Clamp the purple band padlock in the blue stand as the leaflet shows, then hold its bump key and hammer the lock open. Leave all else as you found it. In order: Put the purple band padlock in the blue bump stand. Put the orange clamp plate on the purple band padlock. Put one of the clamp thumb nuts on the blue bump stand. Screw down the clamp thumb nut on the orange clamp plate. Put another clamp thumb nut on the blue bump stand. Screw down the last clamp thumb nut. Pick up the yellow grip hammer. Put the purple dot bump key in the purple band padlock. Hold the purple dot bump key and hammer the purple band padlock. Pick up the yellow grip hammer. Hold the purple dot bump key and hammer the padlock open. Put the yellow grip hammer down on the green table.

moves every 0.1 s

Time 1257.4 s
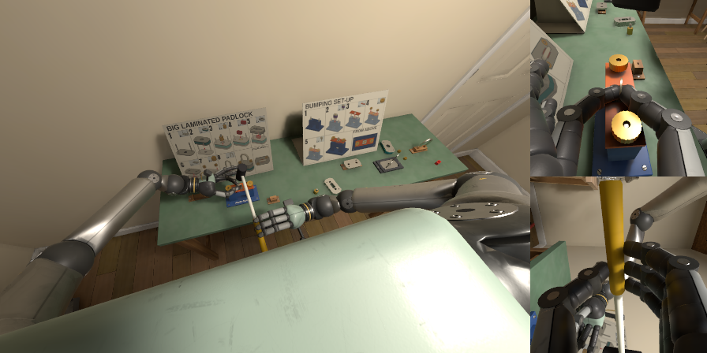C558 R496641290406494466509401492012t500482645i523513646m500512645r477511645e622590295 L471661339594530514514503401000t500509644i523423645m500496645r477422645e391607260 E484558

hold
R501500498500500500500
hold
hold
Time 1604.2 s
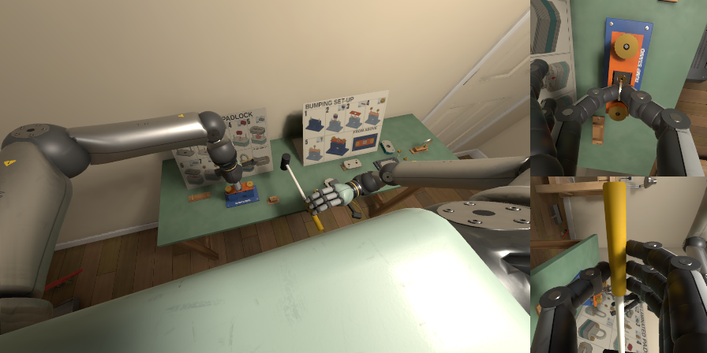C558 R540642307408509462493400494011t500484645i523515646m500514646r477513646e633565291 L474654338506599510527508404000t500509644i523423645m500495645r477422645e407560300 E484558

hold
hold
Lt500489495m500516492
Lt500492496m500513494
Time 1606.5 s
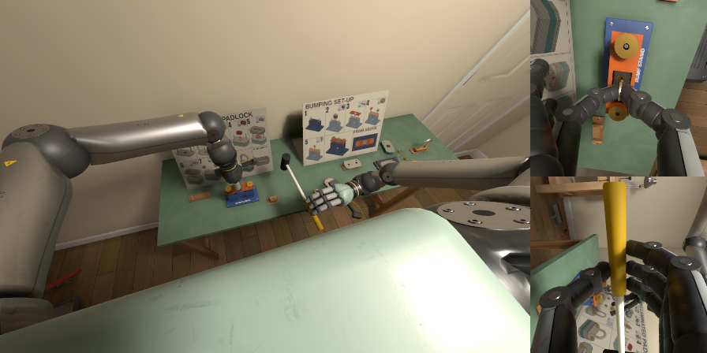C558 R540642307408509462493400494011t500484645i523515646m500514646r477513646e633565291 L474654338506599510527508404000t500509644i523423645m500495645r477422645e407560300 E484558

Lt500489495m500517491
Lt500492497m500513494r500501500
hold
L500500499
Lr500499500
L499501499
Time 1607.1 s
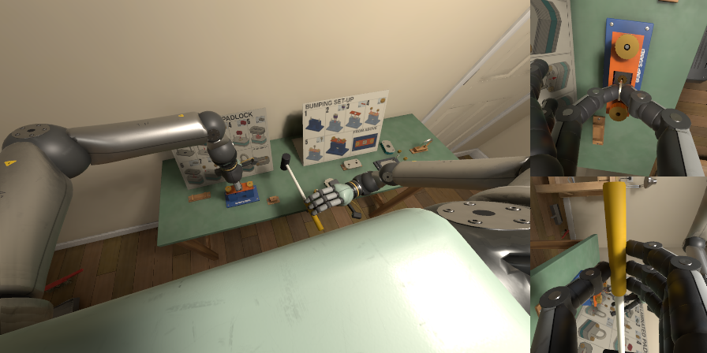C558 R540642307408509462493400494011t500484645i523515646m500514646r477513646e633565291 L474654338506599510527508404000t500509644i523423645m500495645r477423645e407560300 E484558

hold
hold
Lt500488494m500518490
Lt500486493m500521488
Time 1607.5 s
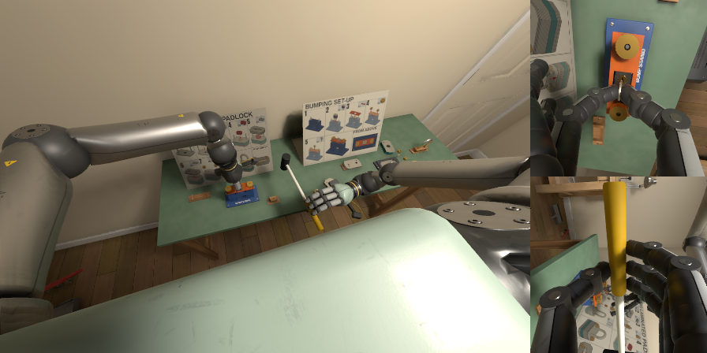C558 R540642307408509462493400494011t500484645i523515646m500514646r477513646e633565291 L474654338506599510527508404000t500509644i523423645m500495645r477422645e407560300 E484558

Lt500484492m500524486
Lt500483491m500527483
Lt500481489m500529480
Lm500529481
L500500498
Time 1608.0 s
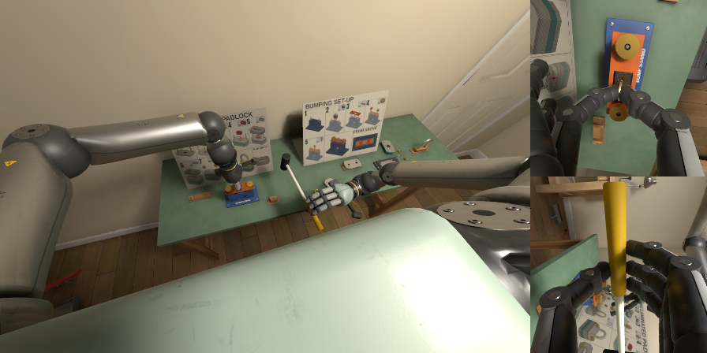C558 R540642307408509462493400494011t500484645i523515646m500514646r477513646e633565291 L474654338506599510527508404000t500508644i523423645m500496645r477422645e407560300 E484558

hold
hold
hold
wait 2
L499500498
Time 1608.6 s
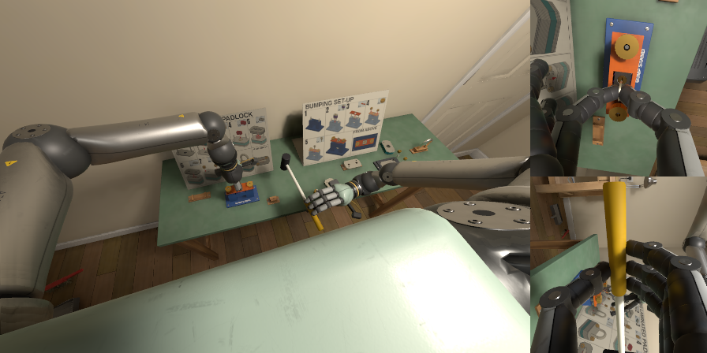C558 R540642307408509462493400494011t500484645i523515646m500514646r477513646e633565291 L474654338506599510527508404000t500508644i523423645m500496645r477422645e407560300 E484558

hold
hold
L500500498
hold
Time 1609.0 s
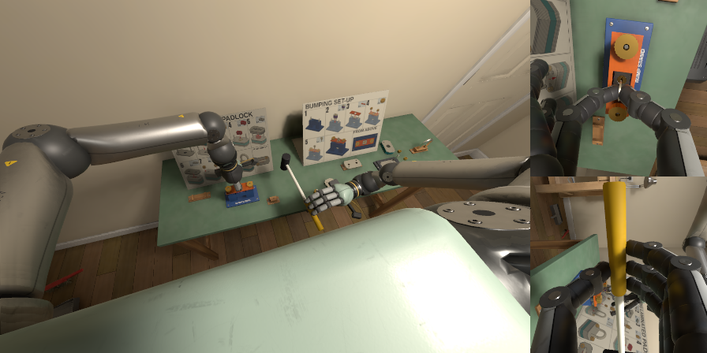C558 R540642307408509462493400494011t500484645i523515646m500514646r477513646e633565291 L474654338506599510527508404000t500508644i523423645m500496645r477422645e407560300 E484558

hold
hold
hold
hold
Lt500487493i500501501m500522487r500501500
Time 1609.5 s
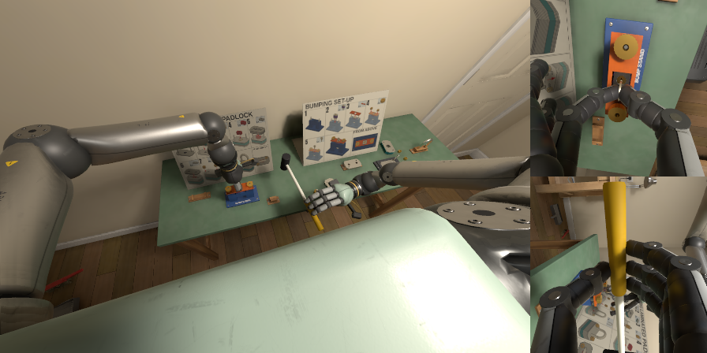C558 R540642307408509462493400494011t500484645i523515646m500514646r477513646e633565291 L474654338506599510527508404000t500508644i523423645m500496645r477422645e407561300 E484558

Lt500492497i500502501m500514493r500502501
L500498498t500493497i500501501m500513494r500501500
hold
Li500499500r500499500
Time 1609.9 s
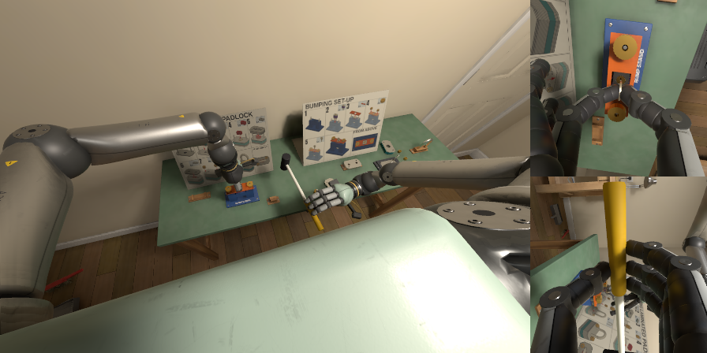C558 R540642307408509462493400494011t500484645i523515646m500514646r477513646e633565291 L474654338506599510527508404000t500509644i523423646m500495645r477422645e407560300 E484558

hold
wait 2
L499499499
hold
hold
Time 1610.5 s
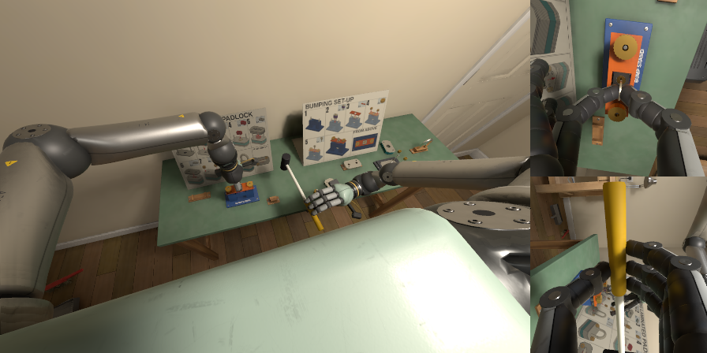C558 R540642307408509462493400494011t500484645i523515646m500514646r477513646e633565291 L474654338506599510527508404000t500509644i523423645m500495645r477422646e407560300 E484558

hold
L499500499
hold
hold
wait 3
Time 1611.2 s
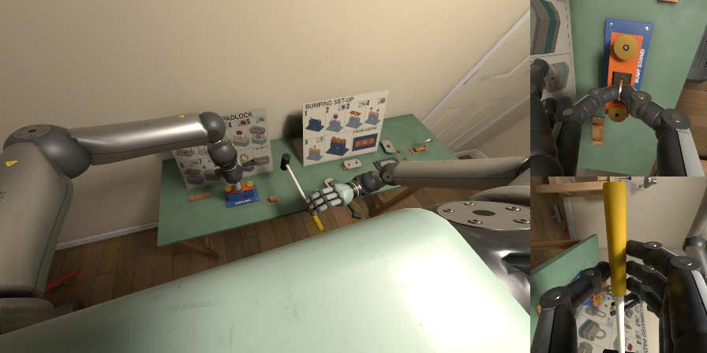C558 R540642307408509462493400494011t500484645i523515646m500514646r477513646e633565291 L474654338506599510527508404000t500509644i523423645m500495645r477422646e407561300 E484558

L499500499
L499501499
hold
L499500498
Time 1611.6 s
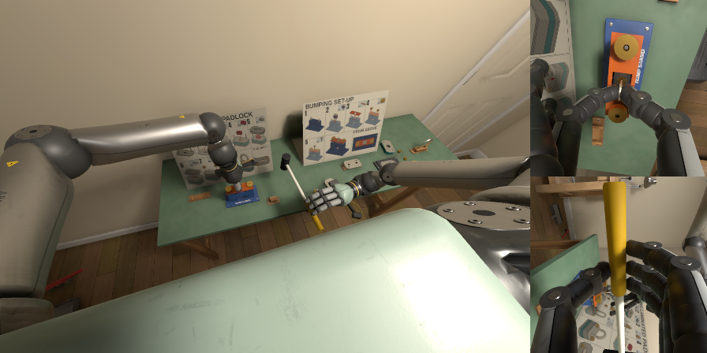C558 R540642307408509462493400494011t500484645i523515646m500514646r477513646e633565291 L474655338506599510527508404000t500509644i523423645m500495645r477422646e407561300 E484558

hold
hold
hold
L499500499
hold
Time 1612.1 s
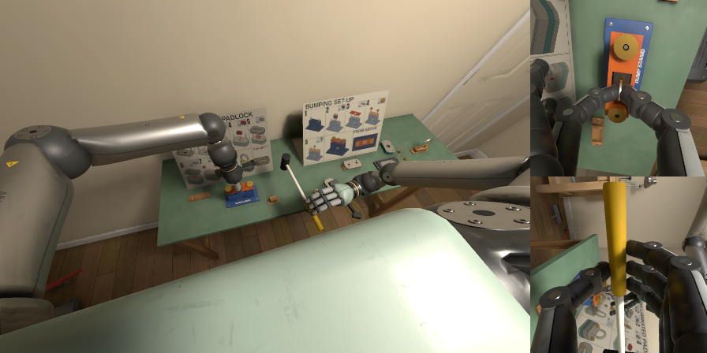C558 R540642307408509462493400494011t500484645i523515646m500514646r477513646e633565291 L474655338506599510527508404000t500509644i523423645m500495645r477422646e407561300 E484558

Ri500487495r500492498
L500501499
hold
L499500498
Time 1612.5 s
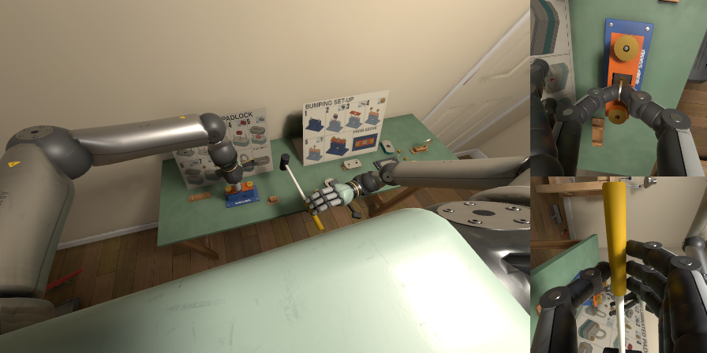C558 R540642307408509462493400494011t500484645i523515646m500514646r477513647e633565291 L474655338506599510527508404000t500509644i523423645m500495645r477422646e407561300 E484558

Lt500490495m500516491r500500499
Lt500487494m500519489
hold
L499500499
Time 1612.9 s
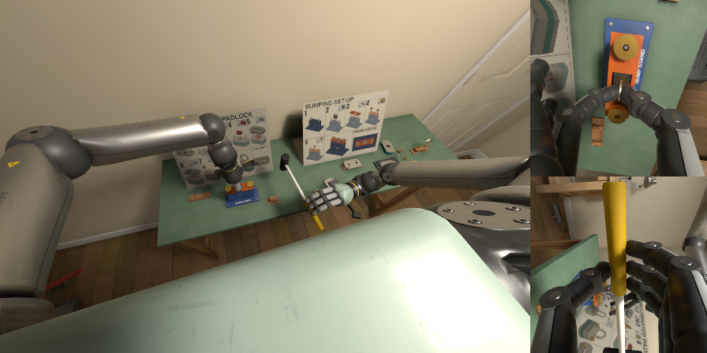C558 R540642307408509462493400494011t500484645i523515646m500514646r477513647e633565291 L474655338506599510527508404000t500509644i523423645m500495645r477423645e407561300 E484558

hold
L499501498t500487493m500520488
Lt500485492m500523486e501496501
Lt500483491m500526484
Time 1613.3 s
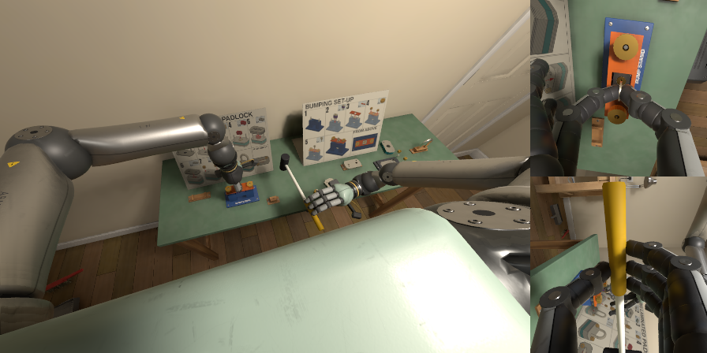C558 R540642307408509462493400494011t500484645i523515646m500514646r477513647e633565291 L474655338506599510527508404000t500509644i523423645m500496645r477423645e407561300 E484558

L499500499t500481490m500529481
hold
hold
hold
L499501499
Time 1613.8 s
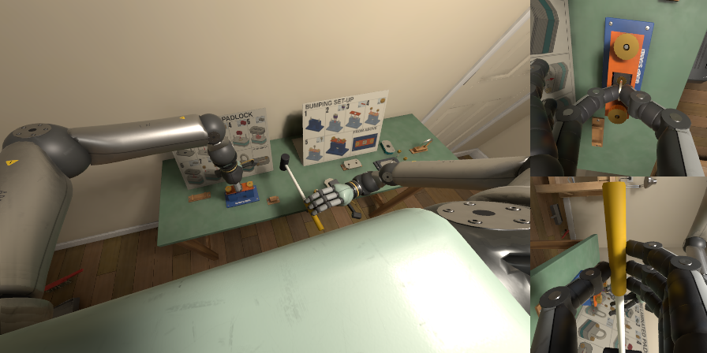C558 R540642307408509462493400494011t500484645i523515646m500514646r477513647e633565291 L474655338506599510527508404000t500509644i523423645m500496645r477423645e407560300 E484558

hold
hold
L500502498
hold
